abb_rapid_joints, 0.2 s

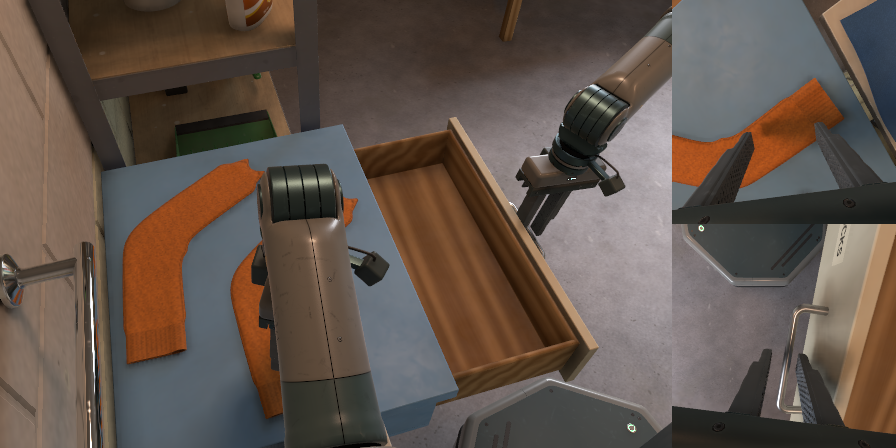R joints 1 52 -55 125 -156 73 -64, 292 -262 774, 11 8 -99, 80 58 14, 32. L joints 48 28 -63 101 48 -99 70, 580 141 922, 9 4 -100, -16 99 2, 78. Torso joints 884. Base. Camera 405 459 1604, 20 -58 -79, -94 -33 0
T_ROB_R: MoveAbsJ [0.6,52.4,-55.0,125.4,-155.7,73.0,-63.8], vmax, fine, tool0;
T_ROB_R: g_MoveTo 31.7;
T_ROB_L: MoveAbsJ [47.5,27.8,-63.4,101.1,48.3,-98.6,69.6], vmax, fine, tool0;
T_ROB_L: g_MoveTo 78.0;
Set_torso [884.4];
Set_base [0.0,0.0,0.0];

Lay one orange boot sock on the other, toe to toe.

T_ROB_R: MoveAbsJ [2.2,55.0,-53.5,133.4,-152.6,79.0,-61.5], vmax, fine, tool0;
T_ROB_L: MoveAbsJ [51.3,23.1,-62.7,86.9,40.1,-93.8,73.1], vmax, fine, tool0;
T_ROB_L: g_MoveTo 62.0;
Set_base [0.0,0.2,0.0];
